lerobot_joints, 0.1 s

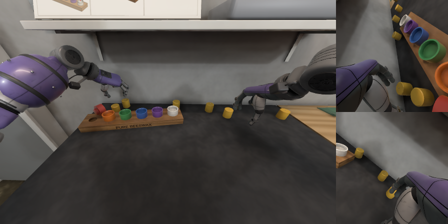R joints 139 73 -88 118 -109 69 -136, 552 -275 96, 8 0 -100, 99 8 8, 65, tips 15 6 124, 24 87 125, 7 86 125, -10 41 66. L joints 118 42 -57 67 85 -67 -58, 724 253 89, 43 18 -88, -38 93 0, 57, tips 15 -11 124, 24 -82 125, 6 -83 125, -10 -40 66. Torso joints 236. Base. Head 0 35. Camera 224 0 334, 82 0 -57, 0 -100 0
{"right_j1.pos": 138.8, "right_j2.pos": 73.1, "right_j3.pos": -87.7, "right_j4.pos": 118.3, "right_j5.pos": -109.3, "right_j6.pos": 68.7, "right_j7.pos": -135.5, "right_grip.pos": 68, "right_thumb_x.pos": 14.7, "right_thumb_y.pos": 6.4, "right_thumb_z.pos": 124.1, "right_index_x.pos": 24.0, "right_index_y.pos": 86.7, "right_index_z.pos": 125.2, "right_middle_x.pos": 6.5, "right_middle_y.pos": 86.5, "right_middle_z.pos": 125.0, "right_ring_x.pos": -9.9, "right_ring_y.pos": 40.5, "right_ring_z.pos": 65.7, "left_j1.pos": 117.5, "left_j2.pos": 42.5, "left_j3.pos": -57.1, "left_j4.pos": 67.5, "left_j5.pos": 84.6, "left_j6.pos": -67.1, "left_j7.pos": -58.2, "left_grip.pos": 59, "left_thumb_x.pos": 15.3, "left_thumb_y.pos": -11.0, "left_thumb_z.pos": 124.2, "left_index_x.pos": 23.7, "left_index_y.pos": -82.3, "left_index_z.pos": 125.0, "left_middle_x.pos": 6.5, "left_middle_y.pos": -82.9, "left_middle_z.pos": 125.4, "left_ring_x.pos": -9.9, "left_ring_y.pos": -40.5, "left_ring_z.pos": 65.7, "t1.pos": 236.4, "forward.pos": 0.0, "left.pos": 0.0, "turn_left.pos": 0.0, "pan.pos": 0.1, "tilt.pos": 35.0}

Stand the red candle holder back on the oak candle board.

{"right_j1.pos": 138.9, "right_j2.pos": 73.1, "right_j3.pos": -87.7, "right_j4.pos": 118.3, "right_j5.pos": -109.4, "right_j6.pos": 68.8, "right_j7.pos": -135.5, "right_grip.pos": 68, "right_thumb_x.pos": 14.5, "right_thumb_y.pos": 6.6, "right_thumb_z.pos": 124.1, "right_index_x.pos": 23.9, "right_index_y.pos": 86.0, "right_index_z.pos": 125.3, "right_middle_x.pos": 6.0, "right_middle_y.pos": 86.5, "right_middle_z.pos": 125.0, "right_ring_x.pos": -9.9, "right_ring_y.pos": 40.5, "right_ring_z.pos": 65.8, "left_j1.pos": 116.5, "left_j2.pos": 48.4, "left_j3.pos": -57.8, "left_j4.pos": 77.6, "left_j5.pos": 78.8, "left_j6.pos": -66.2, "left_j7.pos": -44.1, "left_grip.pos": 59, "left_thumb_x.pos": 15.4, "left_thumb_y.pos": -10.5, "left_thumb_z.pos": 124.2, "left_index_x.pos": 23.6, "left_index_y.pos": -82.1, "left_index_z.pos": 125.0, "left_middle_x.pos": 6.4, "left_middle_y.pos": -83.2, "left_middle_z.pos": 125.4, "left_ring_x.pos": -9.9, "left_ring_y.pos": -40.6, "left_ring_z.pos": 65.6, "t1.pos": 236.3, "forward.pos": 0.0, "left.pos": -0.2, "turn_left.pos": 0.0, "pan.pos": 0.1, "tilt.pos": 35.1}
